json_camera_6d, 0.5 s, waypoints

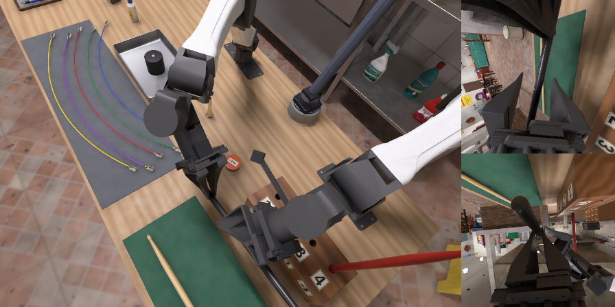R -45 85 539, 39 91 13, 83 -41 38, 13. L 0 138 496, -77 49 41, 57 23 79, 55. Camera 1471, 8 -46 -88
{"right": {"position": [-0.045, 0.085, 0.539], "rotation": [-0.399, 0.044, 0.916, 0.829, -0.409, 0.381], "gripper": 0.013}, "left": {"position": [0.000, 0.138, 0.496], "rotation": [-0.296, -0.841, 0.453, 0.567, 0.227, 0.792], "gripper": 0.055}}

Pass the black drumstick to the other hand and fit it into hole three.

{"right": {"position": [-0.048, 0.085, 0.536], "rotation": [-0.401, 0.053, 0.914, 0.830, -0.401, 0.388], "gripper": 0.008}, "left": {"position": [-0.005, 0.139, 0.492], "rotation": [-0.283, -0.841, 0.461, 0.551, 0.250, 0.796], "gripper": 0.016}}
